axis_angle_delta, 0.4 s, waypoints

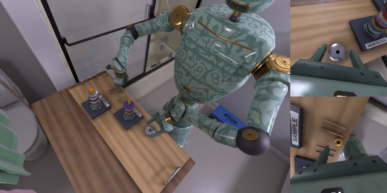R 405 -309 892, 0 0 -100, -83 -56 0, 60. L 445 19 877, 60 -31 -74, -49 -87 -3, 73. Base. Camera 734 177 1597, -46 -38 -80, -74 67 11

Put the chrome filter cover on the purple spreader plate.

right position: 0.0 0.0 0.0
left position: 0.0 0.1 -0.4; rotation: 0.38 0.01 0.92 0.4
base: 0.0 0.0 0.0
